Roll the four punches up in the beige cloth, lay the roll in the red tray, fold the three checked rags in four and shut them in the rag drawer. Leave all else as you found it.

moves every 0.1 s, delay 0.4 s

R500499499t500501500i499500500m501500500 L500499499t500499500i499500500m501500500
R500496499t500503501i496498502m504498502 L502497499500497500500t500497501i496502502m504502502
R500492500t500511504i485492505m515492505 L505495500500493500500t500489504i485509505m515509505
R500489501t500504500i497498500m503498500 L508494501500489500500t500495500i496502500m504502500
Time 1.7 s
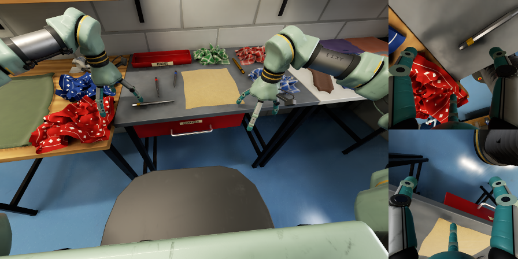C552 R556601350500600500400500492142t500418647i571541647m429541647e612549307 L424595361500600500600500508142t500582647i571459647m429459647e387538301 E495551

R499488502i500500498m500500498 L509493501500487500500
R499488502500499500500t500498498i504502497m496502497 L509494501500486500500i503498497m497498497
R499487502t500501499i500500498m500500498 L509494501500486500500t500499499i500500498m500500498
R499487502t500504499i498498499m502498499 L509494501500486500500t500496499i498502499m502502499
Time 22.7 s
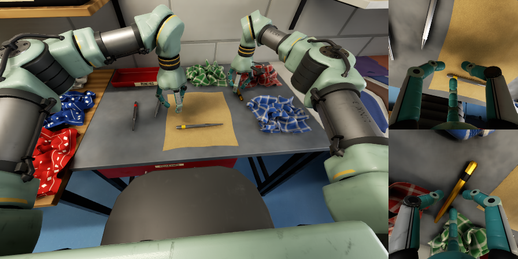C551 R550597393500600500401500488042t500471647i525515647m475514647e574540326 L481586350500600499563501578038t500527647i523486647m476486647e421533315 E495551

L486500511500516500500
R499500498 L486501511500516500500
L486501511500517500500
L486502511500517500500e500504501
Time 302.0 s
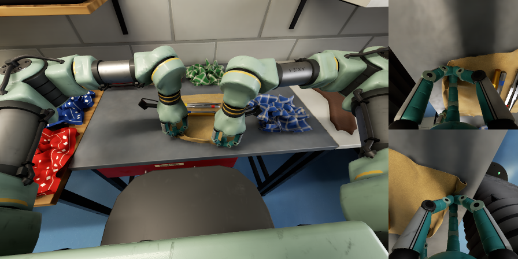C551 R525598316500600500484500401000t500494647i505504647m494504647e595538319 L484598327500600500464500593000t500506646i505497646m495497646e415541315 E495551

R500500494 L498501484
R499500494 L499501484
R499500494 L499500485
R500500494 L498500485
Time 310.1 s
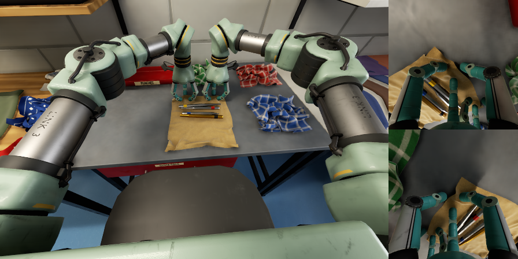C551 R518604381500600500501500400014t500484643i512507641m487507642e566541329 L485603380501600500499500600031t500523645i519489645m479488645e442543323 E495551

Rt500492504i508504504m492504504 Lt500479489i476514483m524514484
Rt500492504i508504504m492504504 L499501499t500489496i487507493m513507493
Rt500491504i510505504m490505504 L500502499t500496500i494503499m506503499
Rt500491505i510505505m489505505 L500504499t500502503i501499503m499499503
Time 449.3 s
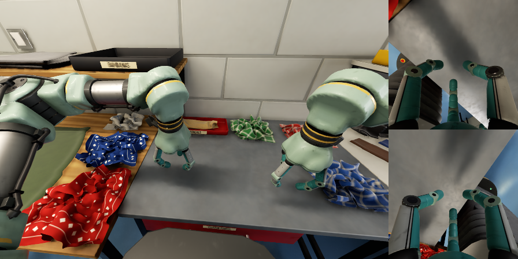C535 R560583314501600508485508402044t500470647i526515647m474514647e622532280 L484584330502599517516483597044t500530647i527485647m474485647e412532321 E506534

E480558
R499499499
hold
hold
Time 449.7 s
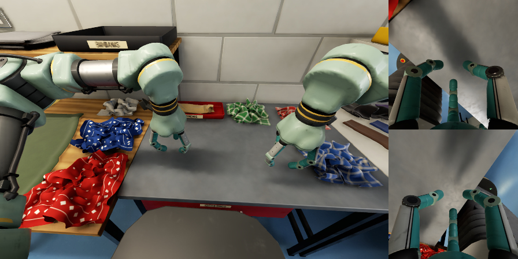C541 R560581313501600508487508401044t500470647i526515647m474514647e624529280 L484581328502599517514483598044t500530647i527485647m474485647e413529317 E502544

hold
hold
hold
hold
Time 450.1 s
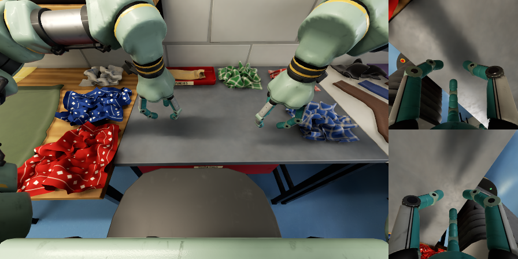C552 R551578321500600508496508400044t500470647i526515647m474514647e617526295 L474578329500599517505483598044t500530647i527485647m474485647e404526312 E500551

B500498501
B500490501
B500479501
B500467501
B500456501
L504498499 B500447501
B500441501
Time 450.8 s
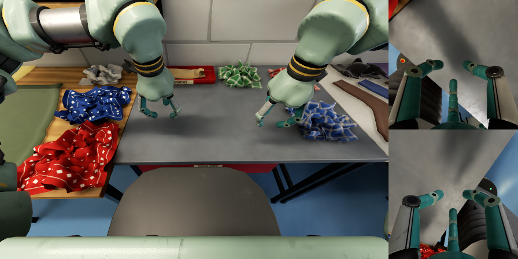C552 R552577322501600508496508400044t500470647i526515647m474514647e621526296 L475578329501599517504483598044t500530647i527485647m474485647e408526312 E500552

B500437501
B500434502
B501433502
B501434502
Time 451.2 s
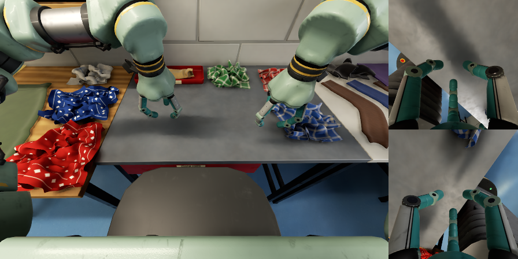C552 R560577320501600508494508401044t500470647i526515647m474514647e630525293 L483577329501599517506483598044t500530647i527485647m474485647e417525313 E500552

B500437501
B500443501
B500451501
B500460501
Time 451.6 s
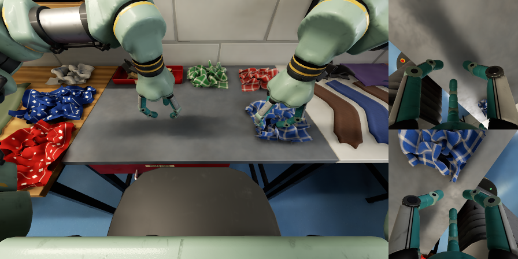C552 R563577322500600508494508401044t500470647i526515647m474514647e632526295 L486578332501599517507483598044t500530647i527485647m474485647e419526316 E500552

B500470501
B500481501
B500491500
B502489500
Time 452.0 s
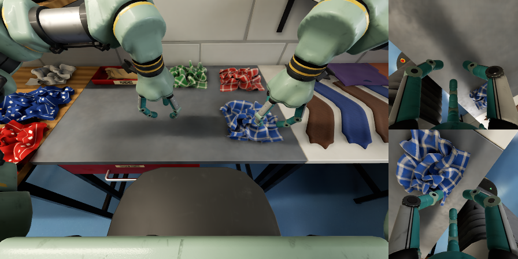C552 R560578320500600508494508401044t500470647i526515647m474514647e626526293 L483578330501599517507483598044t500530647i527485647m474485647e413526314 E500552

R498498499 B506476500
B510461501
B512454500
B511457500
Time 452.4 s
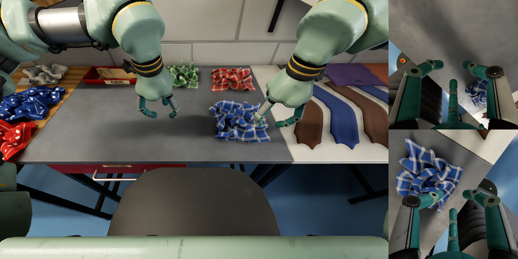C552 R554577319500600508494508401044t500470647i526515647m474514647e620525292 L477577328501599517507483598044t500530647i527485647m474485647e407525312 E500552

B508468500
B503485500
hold
hold
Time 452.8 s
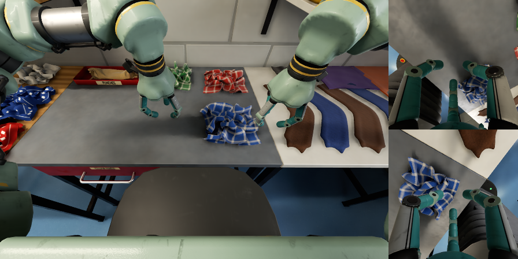C551 R564575324500600508494508400044t500470647i526515647m474514647e631523297 L487575333500599517506483598044t500530647i527485647m474485647e419523317 E500552

hold
hold
hold
hold
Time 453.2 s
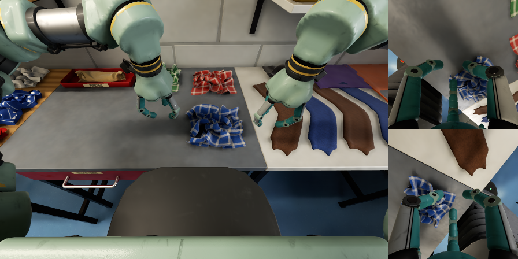C552 R550574319501600508494508401044t500470647i526515647m474514647e616523293 L473575329501598517506483598044t500530647i527485647m474485647e403523312 E500552

hold
hold
hold
hold
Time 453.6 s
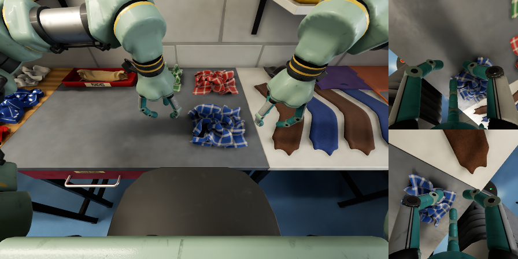C552 R556580324500600508493508401044t500470647i526515647m474514647e621529295 L479581334501599517507483598044t500530647i527485647m474485647e409529318 E500552

hold
R494504498499501500500 L510504494497496500500t500499500i499501500m501500500
R488510498498502500500t500501500i499500500 L521509489495491499500t500498499i497501499m502501499
R483514498497503500500 L529514486493488499500t500498500i498501500m502501500
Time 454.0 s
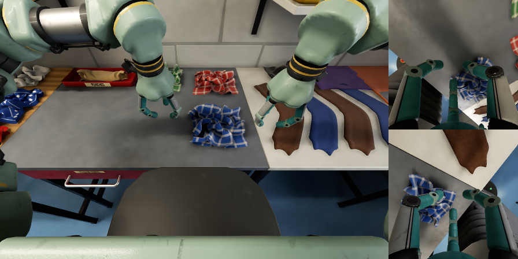C552 R556580323501600508493508401044t500470647i526515647m474514647e621529295 L479581333501599517507483598044t500530647i527485647m474485647e409529318 E500552

R483516498496504500500 L531516485493487499500t500499500i498501500
R483516498496504501500i500500499m501500499 L529516486493488500500t500496499i495503498m505503498
R484515497497504501500t500501500i499499499 L527515486493489500500t500499500i499501500m501500500
R486515497497503500500 L524515487494490499500t500496499i495503499m505502499
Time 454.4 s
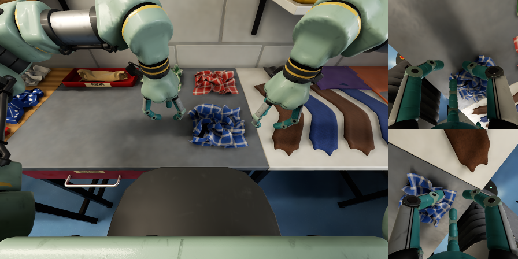C552 R553583323501600506491506401043t500470647i526515647m474514647e619530298 L484583331500599513500487599041t500528646i525486647m475486646e414531321 E500552

R487515498498502500500i499499500m501499500 L522515488495490499500t500499501i500500501m500500501
R489515498498502500500m500500501 L518515491496492499500t500496499i495503499m504503499
R490515498 L515515492497493499500t500501500i501500500m499500500
R493515498 L511514494498495499500t500501500
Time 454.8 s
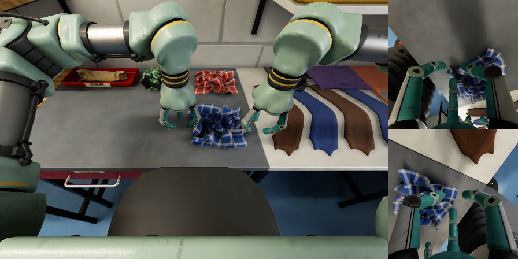C552 R548588322500600502487502401041t500471647i525514646m475514646e615533303 L493589326499600505487495599035t500526646i522487646m478487646e424536325 E500552

R495514498 L508514495498496500500t500501501i502499501m499499501
R496514498m500500499 L505514497499497500500
R497514498 L504514497
R498514498 L503514498500498500500
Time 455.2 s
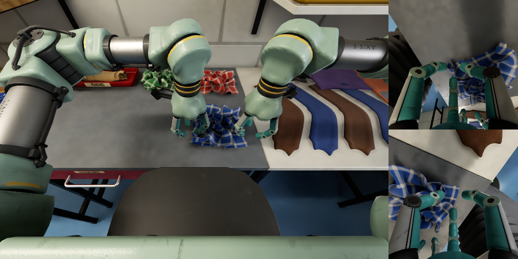C552 R545594322500600500485500401041t500472647i524514646m475514647e613537306 L499594324500600501478499598032t500525646i520489646m479488646e429541327 E500552

R498514499 L502514498
R498514499 L502514498500498500500
R498514499 L501514498
R499514499 L501513498
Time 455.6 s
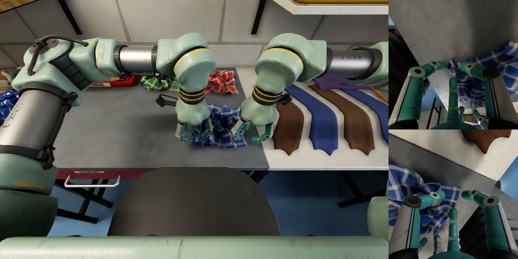C552 R544599322500600500485500401040t500472647i524514646m475514646e612540307 L500599323500600500475500597033t500525647i522488647m479488647e431544328 E500552

R499512499 L500513499
R499508499 L500509498
R499504499
hold
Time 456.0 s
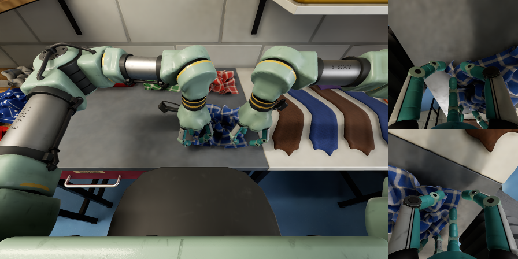C552 R543604322500600500485500401040t500472647i524514646m475514646e612543308 L501604323500600500474500596033t500525647i522488647m479488647e432548329 E500552

hold
hold
R499500499499500500500 L499501500
R499501499 L499502500
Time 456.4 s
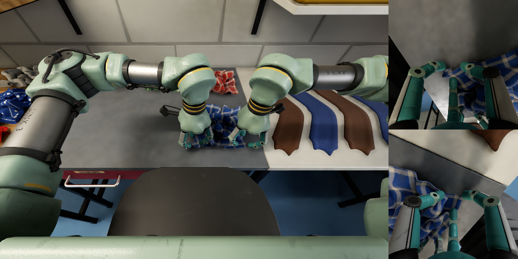C552 R543606322500600501485501401040t500472647i524514646m475514646e612544308 L501606322500600500474500596033t500525647i522488647m479488646e432550329 E500552

R499502499
L498502499
L498503499
R500502498
Lm498499502
Rm500500501
Rt500503499i496498498m504498499 Lt500497499i496502499m501501500
R499502499t500512496i485491493m514492494 Lt500491496i489506495m509505496
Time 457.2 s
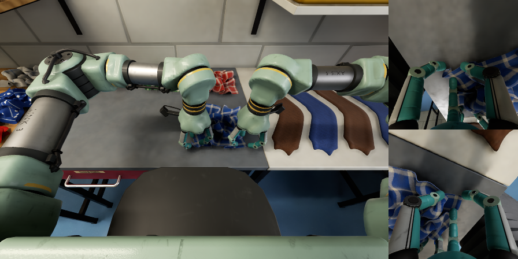C552 R543606322500600501485501401040t500472646i524514646m475514646e612545309 L502606323500600500474500597033t500525647i522488647m480488646e432550329 E500552

R499503499t500520492i476486487m524486487 Lt500486494i483510491m515509492
Rt500519492i477487487m523487487 L499503499t500488495i485509492m514508493
Rt500490505i511507506m490506506 L499501499t500494498i492504496m507504497
Rt500482508m482511510 L499499499t500499501i499500501m502501501
Rt500479508m480512510 L499498499
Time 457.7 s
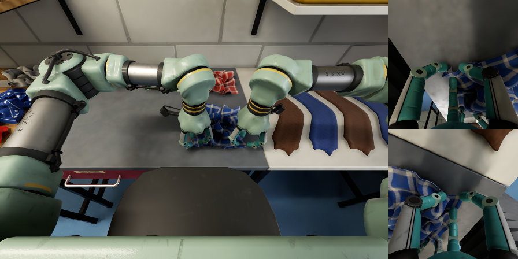C552 R543607322500600500485500401013t500483642i511506641m487507641e612545309 L501607323500600499474501596015t500516643i512493643m487492642e432550329 E500552

Rt500483505m483510506 Li498501500m503501500
Rt500487503m486508504 Lt500497499i496502499m504502499
Ri501500500m487507504
Rt500493501
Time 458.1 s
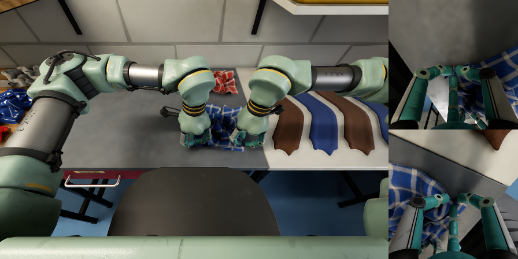C552 R543607322500600500485500401028t500477646i520512646m482510645e612545308 L501607323500600500474500597008t500514643i509495642m489494642e432550329 E500552

Rt500499500m494503502 Lt500499500i498500500m502501500
R499503499t500510497i492496497m506496498 L499501499t500500501i501499501m500500501
Rt500519494i483490492m517490493 L499502499t500504502i505497502m496497503
R500502499t500526489i474485485m527485485 L499503499t500506503i507495503m494496504
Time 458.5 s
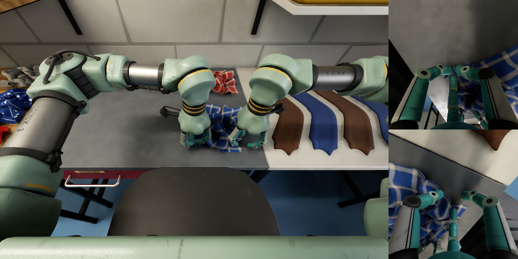C552 R543606322500600500485500401041t500468648i522513646m476514647e612545309 L501607323500600500474500596007t500513643i509495643m490494643e432550329 E500552

Rt500524488i475485482m527485482 Lt500505503i505497503
R500500500t500513494i486492492m515491491 Lt500505503m493496505
R499501499t500506499i495497499m505496499 Lt500505503m492495505
R499502500t500502501i499499502m500499502 Lt500506503i502499501m492495505
Rt500500502i501500503m498500503 Lt500506503m491494505
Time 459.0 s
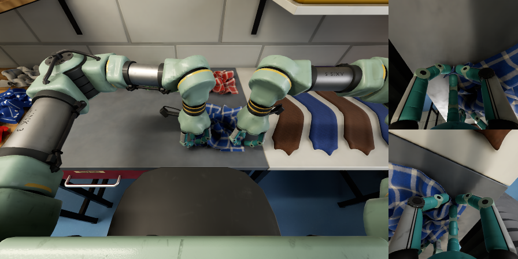C552 R543607322500600500485500401001t500488641i505503638m494504638e612545309 L501607323500600500474500596012t500514644i514492645m489494643e432550329 E500552

R500503499i502501503m497501503 L500503500t500506503i502498501m490494505
Lt500503501i499500500m494496503
Rt500498502i503502502m496501502 Lt500503502m494496504
R500502499t500494503i507504503m493502503 Lm494496504
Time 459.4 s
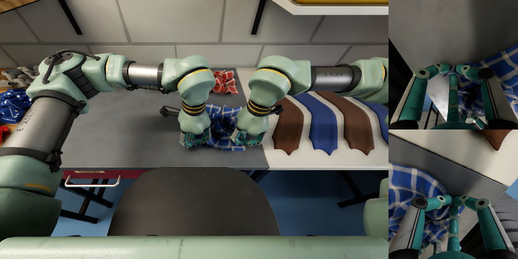C552 R543607322500600500485500401002t500488643i506504640m494505641e612545309 L501607323500600500474500596014t500516646i515492646m489494644e432550329 E500552

Rt500491504i510505504m491503504 Lm493496504
Rt500490504i510505503m491503503 L499503499m492496504
Rt500489504i509505503m490504503
Rt500492504i504502502m493503503 Lt500500501m495498503
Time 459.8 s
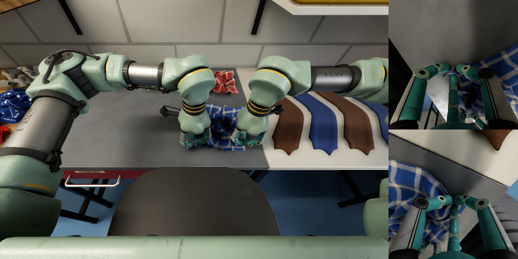C552 R543607322500600500485500401006t500489643i508505643m491507643e612545309 L501606323500600500474500596015t500516646i515491647m488493645e432550329 E500552

Rt500494503i502501501m496502502 Lt500496499i495503498m502501500
Rt500501500i494497498m505498499 Lt500493497i491506496m506504497
Rt500507497i488493494m511494495 Lt500492496i490506495m507505496
Rt500512494i481489489m518490490 Lt500494497m507504497
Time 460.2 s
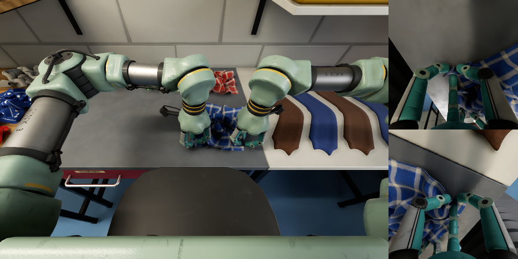C552 R543607322500600500485500401018t500484644i516509646m485508645e612545309 L501606323500600500474500596015t500516647i514491647m488493645e432550329 E500552

R499502498t500517491i478487484m522487484 L499503499t500491496i489506494m510506495
R499501498t500517491i480488485m521487484 Lt500488494i485508491m514509492
Rt500519489i479488483m520486483 Lt500482489i477512483m522514484
R499502498i478488483m519486483
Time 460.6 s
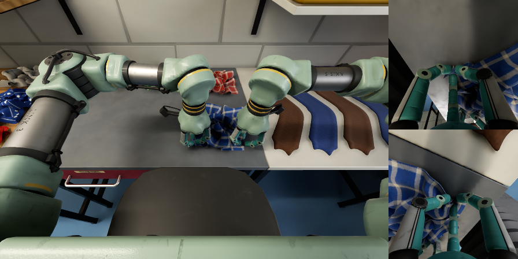C552 R543607323500600500485500401006t500488643i509505643m491506643e612545309 L501607323500600500474500596006t500512645i510495645m490494644e432550329 E500552

Lt500484490i479511484m521513485
R500503498i479488483m518486484 L499503499t500484491i479510485
Rt500518490i479488484
Rt500518489i478488482 Lt500481488i475513480m525515481
Rt500519488i477487481m520485482 Lt500479486i473514477m527517478
Lt500478486
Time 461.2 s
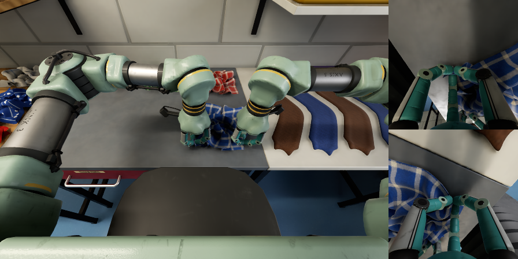C552 R543607322500600501485501401000t500490642i507503642m497506641e612545309 L501607323500600500474500596003t500509644i508497644m491494643e432550329 E500552

L499503499i473514477
hold
hold
hold
L499504499
L499503499
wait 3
R499489498500500500500 L495490500501502500500
R498476499501500500500 L491477500502504500500
R497465500502500500500 L488467501503506500500t500479486m527517478
R497461500503500500500 L487463501504506500500
R497462499504500499500 L486463502504506500500
R498463501505500499500 L486464502505505500500m526518478
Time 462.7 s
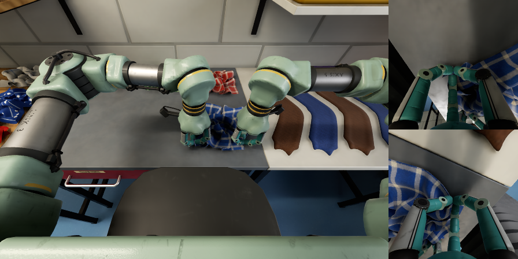C552 R543606322500600500485500401000t500490642i507503642m497506641e612544309 L501606323500600500475500597001t500507643i508499643m492494643e431549329 E500552

R497464502506500499500 L486465503506504500500
R497465504507500499500 L486465504508504500500
R497465504508499499500 L486465505509504500500
R498466506509499499500 L486465506510504500500
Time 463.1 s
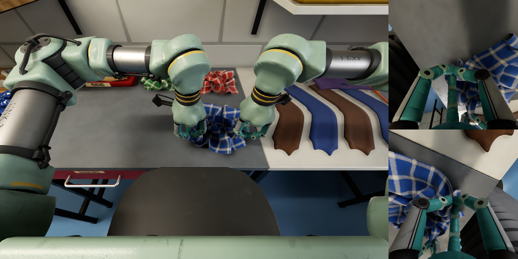C552 R543594322500600504485504401000t500490642i507502641m497506641e611536307 L497594324500600504481496598000t500507643i508501642m493493643e427539327 E500552

R498466506510499499500t500520488 L486466507510503500500
R498466507512498499500 L486466508511503500500
R497466508512498499500m520485482 L486466508512502500500
R498466508513498499500i476488481 L486466508512502500500
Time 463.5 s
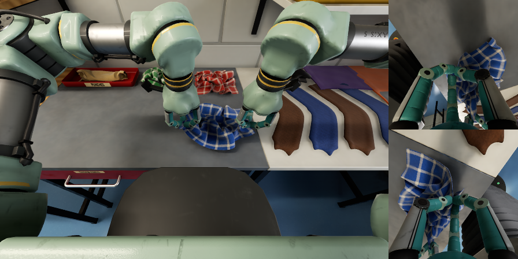C552 R542583324501599512486512402000t500490643i507502641m497505641e610528306 L492583326501599513486487598000t500507643i508501642m494493643e422530323 E500552

R498466508512499499500 L487466507512502500500
R499465507512499498500t500520487 L489465507512502500500
R498465507512499498500 L490465507512502500500
R499465507513498498500 L490465507513502500500
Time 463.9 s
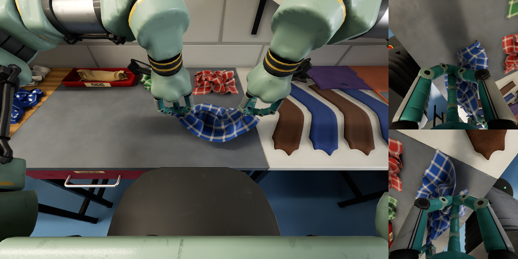C552 R542572327502597525488525404000t500491643i507502641m497506641e609521303 L488572329502597525489475596000t500507643i508501642m494493643e417521319 E500552

R499465507513498498500 L491465507513502500500
R499465508513498498500 L491465507513502500500
R499464508514499498500 L492465507514501500500
R499466507513499498500 L493467507513501500500
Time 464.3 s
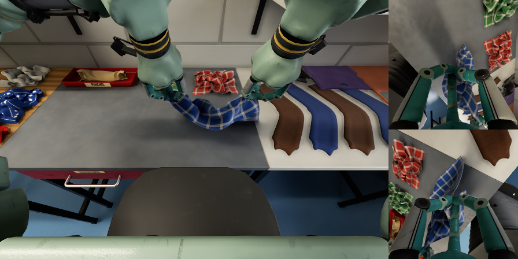C552 R541561331504593538490538408000t500490643i507502642m497506641e608514300 L485561332503592538491462592000t500507643i508501642m494493643e413513314 E500552

R499475505510499499500 L495476504510501500500
L497486502
Rm520484482
hold
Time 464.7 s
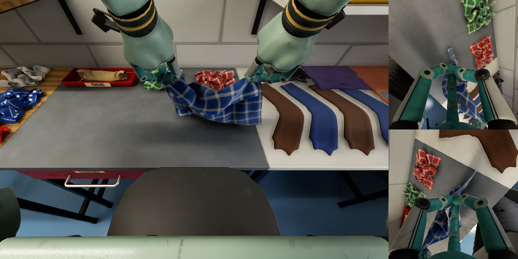C552 R541550334505586551492551415000t500490643i507502642m497506641e607507296 L482550335504586552492449586000t500507643i508501642m494493642e410507308 E500552

hold
hold
hold
hold
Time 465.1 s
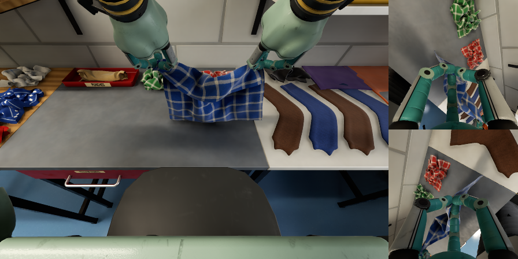C552 R541545335505582557493557418000t500490643i507502641m497505641e607506295 L481545337504582557493443582000t500507644i508502642m494493643e409505307 E500552

R500499498
hold
hold
L500498498
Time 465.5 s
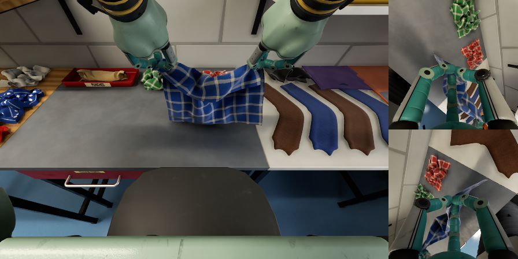C552 R541545335505582557493557418000t500490643i507502641m497505641e607506295 L481545336504582557493443582000t500507644i508502642m494493643e409505307 E500552

hold
hold
L500499499
hold
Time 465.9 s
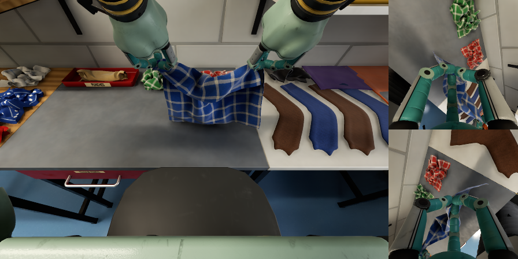C552 R541545335505582557493557418000t500490643i507502641m497505641e607506295 L481545337504582557493443582000t500507644i508502642m494493643e409505307 E500552

hold
hold
hold
hold
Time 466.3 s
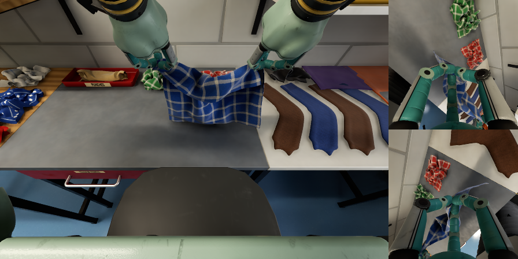C552 R541545335505582557493557418000t500490643i507502641m497505641e607506295 L481545336504582557493443582000t500507644i508502642m494493643e409505307 E500552

hold
R499499485 L491492484
R498500473500499499500 L483485471501501500500
R497501464501498499500 L478482462
R497502465 L478484462501502501500
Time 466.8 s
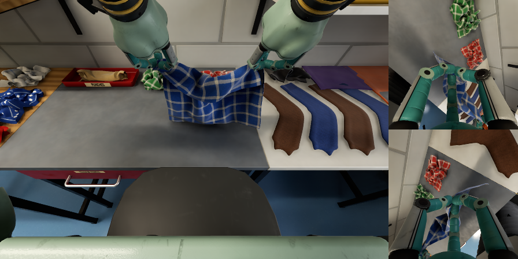C552 R541545335505582557493557418000t500490643i507502641m497505641e607506295 L481545336504582557493443582000t500507644i508502642m494493643e409505307 E500552

R497504471500498499500 L480489469
R498505478 L483493477
R499507484 L487495484499501501500
R499509489 L491498490
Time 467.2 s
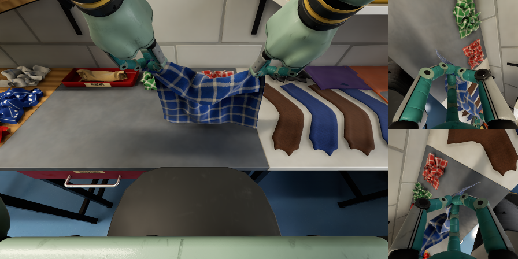C552 R540546326505582557495558418000t500490643i507502641m497505641e607504293 L475541326505581558494442581000t500507644i508502642m494493643e404502301 E500552

R499514495498499500500 L494506496498500501500
R499520501497499500500 L497515503497500500500
R499525506495500500500 L499524510495500500500
R500528509495500500500 L500529514494500500500
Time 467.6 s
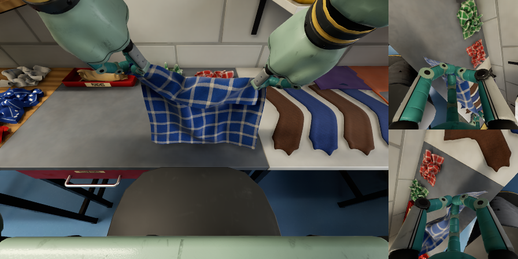C552 R540548320505582557496557418000t500490643i507502641m497505641e607504294 L470539321505582557496443582000t500507644i508502642m494493643e400502297 E500552

R499527512494500500500 L499529516494500501500
R500525513495499500500 L499528516495501501500
R500523514495499500500 L500525518495501501500
R500522515495499500500 L500524519495501501500
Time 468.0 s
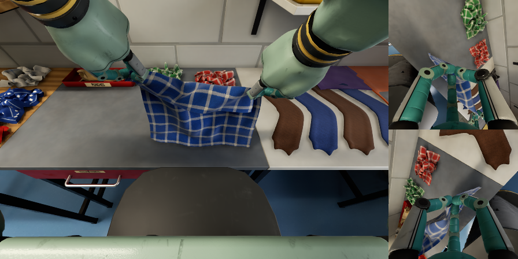C552 R540556322504584553497553416000t500490643i507502641m497505641e606508298 L470546323505584554496447584000t500507644i508502642m494493643e399506300 E500552

R500521518495499500500 L500523520495501501500
R500521519495499500500 L500523521495502501500
R500520520495499500500 L500523521495501501500
R500519519495499500500 L500523522495501501500
